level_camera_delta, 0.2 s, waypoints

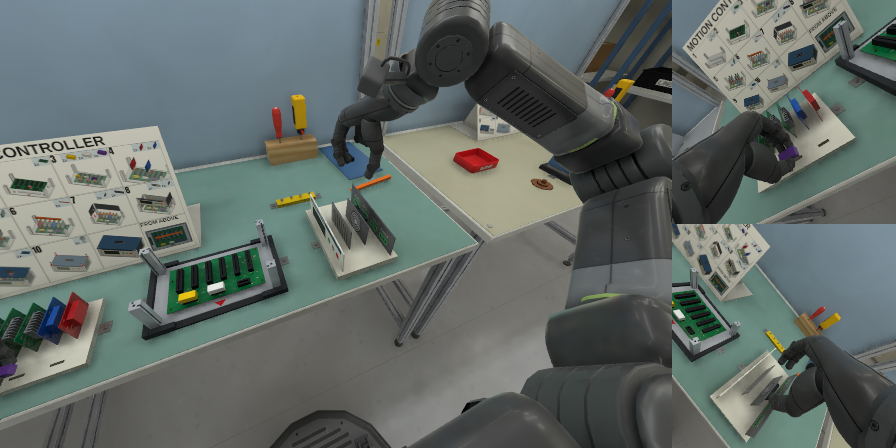R 42 232 389, 0 100 0, -68 0 74, 46, tips 15 16 124, 24 77 125, 6 78 125, -10 40 66, -21 40 60. L -537 455 110, -3 100 9, 39 9 -92, 11, tips 15 -34 124, 24 -59 125, 7 -59 125, -10 -42 57, -22 -42 51. Base. Camera 503, 2 70 71, 100 -2 0

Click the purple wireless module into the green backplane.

R500500500500500500499t500500500i500500500m500500500r500500499l500500500 L500501502500500500489t502478492i498510496m499511495r499499499l500500500 B500500500
